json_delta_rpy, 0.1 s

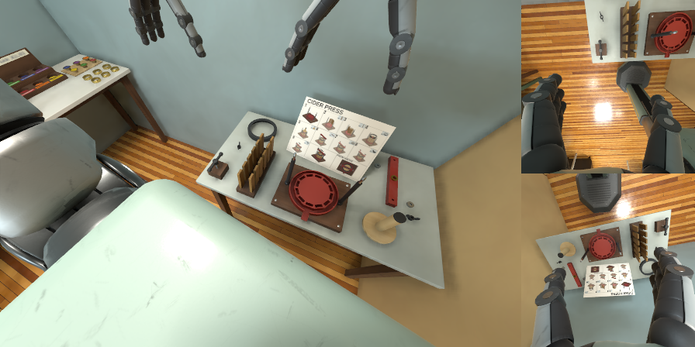R 401 85 660, 0 -1 -100, 0 100 -1, 126, tips 0 -75 145, 23 74 147, 0 74 147, -23 74 147. L 398 450 622, 0 -1 -100, 0 -100 1, 126, tips 0 76 145, 23 -74 147, 0 -74 147, -23 -74 147. Base. Camera 108 45 793, 46 28 -85, 52 -85 1

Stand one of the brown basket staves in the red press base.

{"right": {"position": {"x": 0.1, "y": -0.8, "z": 0.0}}, "left": {"position": {"x": 0.1, "y": -0.7, "z": 0.2}}}
